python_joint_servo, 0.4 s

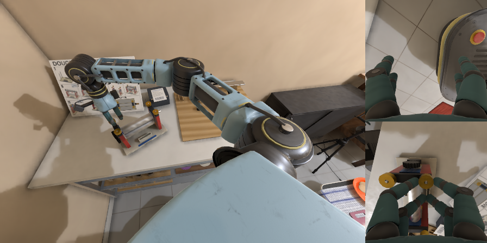R joints 89 20 -84 71 -93 95 -125, 552 -82 949, 0 1 -100, 100 -7 0, 23, tips 19 -19 131, 19 19 131, -19 7 131, -19 -7 131. L joints -13 22 -45 43 -163 18 -57, 93 290 373, 0 0 -100, 0 -100 0, 112, tips 19 66 131, 19 -66 131, -19 -66 131, -19 66 131. Torso joints 661. Base. Head -44 52. Camera 107 -52 1355, 44 -44 -78, -70 -72 0
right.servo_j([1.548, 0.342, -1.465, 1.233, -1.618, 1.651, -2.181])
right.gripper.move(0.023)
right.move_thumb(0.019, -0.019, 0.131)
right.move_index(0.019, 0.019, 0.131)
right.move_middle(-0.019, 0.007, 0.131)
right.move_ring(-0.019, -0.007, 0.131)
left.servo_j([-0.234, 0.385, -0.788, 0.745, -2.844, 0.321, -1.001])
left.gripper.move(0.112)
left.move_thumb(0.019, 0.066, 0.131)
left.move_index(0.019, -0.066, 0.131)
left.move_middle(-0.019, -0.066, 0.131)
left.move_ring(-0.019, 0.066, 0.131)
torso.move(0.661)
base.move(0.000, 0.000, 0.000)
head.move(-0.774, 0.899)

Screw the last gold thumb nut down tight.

right.servo_j([1.539, 0.361, -1.455, 1.307, -1.625, 1.656, -1.408])
right.gripper.move(0.003)
right.move_thumb(0.018, 0.005, 0.120)
right.move_index(0.019, -0.018, 0.110)
right.move_middle(-0.019, -0.024, 0.108)
right.move_ring(-0.019, 0.025, 0.108)
left.servo_j([-0.234, 0.385, -0.788, 0.744, -2.845, 0.321, -1.000])
